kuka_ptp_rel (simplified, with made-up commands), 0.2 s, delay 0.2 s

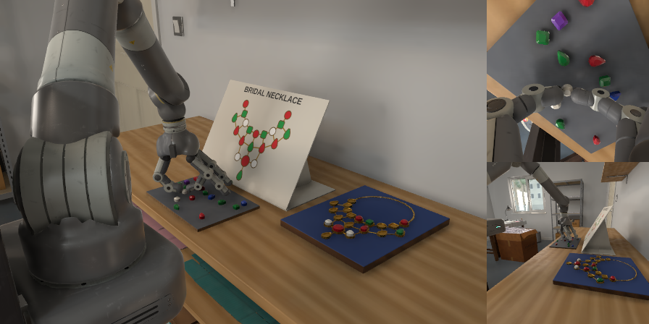R joints -60 45 -17 94 -2 50 71, 474 421 825, 5 -5 -100, 71 -70 7, 9, tips 0 -18 158, 30 117 163, 0 14 160, -30 116 164. Torso joints 726. Camera -102 -517 1324, 60 71 -36, 76 -65 -3

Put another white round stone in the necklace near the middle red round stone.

PTP_REL {A1 1.20, A2 -1.59, A3 -1.71, A4 2.66, A5 1.30, A6 -0.61, A7 2.32}
GRIP(5.1)
